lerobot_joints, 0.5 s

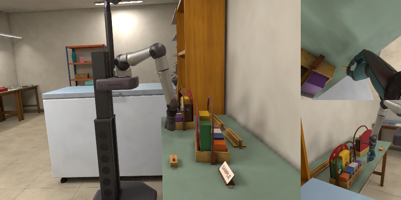R joints 41 81 16 95 8 27 42, 389 -26 58, -12 91 -40, -3 -41 -91, 1, tips 15 36 124, 16 59 125, 6 45 64, -10 42 58, -22 41 52. Torso joints 894. Base. Camera 386 -1546 523, -9 98 -17, 100 8 -5
{"j1.pos": 40.5, "j2.pos": 81.1, "j3.pos": 15.5, "j4.pos": 94.8, "j5.pos": 8.5, "j6.pos": 27.1, "j7.pos": 42.4, "grip.pos": 1, "thumb_x.pos": 15.4, "thumb_y.pos": 35.8, "thumb_z.pos": 124.0, "index_x.pos": 16.1, "index_y.pos": 59.2, "index_z.pos": 124.8, "middle_x.pos": 6.4, "middle_y.pos": 44.8, "middle_z.pos": 64.3, "ring_x.pos": -10.4, "ring_y.pos": 41.7, "ring_z.pos": 57.7, "little_x.pos": -21.7, "little_y.pos": 40.9, "little_z.pos": 52.4, "t1.pos": 894.0, "forward.pos": 0.0, "left.pos": 0.0, "turn_left.pos": 0.0}

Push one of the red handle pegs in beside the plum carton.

{"j1.pos": 44.2, "j2.pos": 90.9, "j3.pos": 26.0, "j4.pos": 94.3, "j5.pos": 13.7, "j6.pos": 12.3, "j7.pos": 40.2, "grip.pos": 0, "thumb_x.pos": 17.4, "thumb_y.pos": 42.8, "thumb_z.pos": 122.0, "index_x.pos": 16.8, "index_y.pos": 53.8, "index_z.pos": 123.1, "middle_x.pos": 6.4, "middle_y.pos": 44.8, "middle_z.pos": 64.3, "ring_x.pos": -10.6, "ring_y.pos": 41.9, "ring_z.pos": 57.4, "little_x.pos": -21.1, "little_y.pos": 40.5, "little_z.pos": 52.7, "t1.pos": 894.1, "forward.pos": 0.0, "left.pos": 0.1, "turn_left.pos": 0.0}
